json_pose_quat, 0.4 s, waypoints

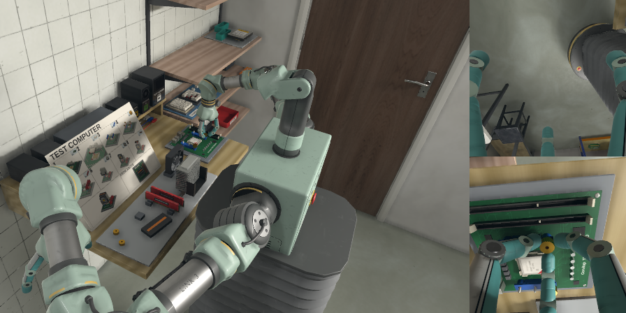R 474 -536 51, 0 0 -100, -81 58 0, 20, tips 0 -18 146, 16 8 146, -16 10 147. L 329 427 308, 0 0 -100, 30 -95 0, 142, tips 0 82 147, 71 -41 147, -71 -41 147. Base. Camera -89 765 1011, 24 -76 -60, -92 -38 12
{"right": {"position": [0.474, -0.536, 0.051], "rotation": [0.001, 0.456, -0.890, -0.001], "gripper": 0.020, "thumb": [0.000, -0.018, 0.146], "index": [0.016, 0.008, 0.146], "middle": [-0.016, 0.010, 0.147]}, "left": {"position": [0.329, 0.427, 0.308], "rotation": [0.001, -0.988, -0.152, 0.002], "gripper": 0.142, "thumb": [0.000, 0.082, 0.147], "index": [0.071, -0.041, 0.147], "middle": [-0.071, -0.041, 0.147]}, "base": [0.000, 0.000, 0.000]}

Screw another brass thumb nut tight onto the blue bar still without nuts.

{"right": {"position": [0.474, -0.535, 0.051], "rotation": [0.002, 0.841, -0.541, -0.001], "gripper": 0.022, "thumb": [0.000, -0.019, 0.146], "index": [0.016, 0.009, 0.146]}, "left": {"position": [0.329, 0.427, 0.307], "rotation": [0.000, -0.988, -0.152, 0.002]}, "base": [-0.001, 0.000, 0.000]}
